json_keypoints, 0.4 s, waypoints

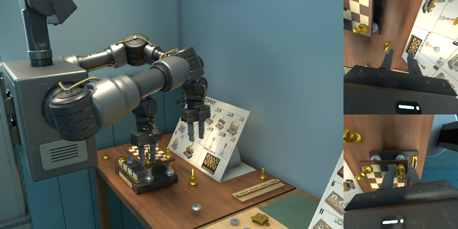R 385 61 120, 0 0 -100, -98 -21 0, 37. L 591 40 172, 1 0 -100, 100 8 1, 37. Base. Camera -112 -1057 674, 46 84 -30, 87 -49 -4
{"right": {"points": [385.1, 60.8, 239.6, 412.6, 66.8, 119.6, 357.1, 54.7, 119.7]}, "left": {"points": [590.2, 39.9, 292.0, 619.3, 42.3, 172.1, 562.6, 38.0, 171.8]}, "base": [0.0, 0.0, 0.000]}

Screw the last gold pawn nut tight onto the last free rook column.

{"right": {"points": [385.7, 60.9, 251.8, 413.1, 66.9, 131.7, 357.7, 54.8, 131.9]}, "left": {"points": [590.5, 39.9, 302.3, 619.5, 42.3, 182.5, 562.8, 38.0, 182.2]}}
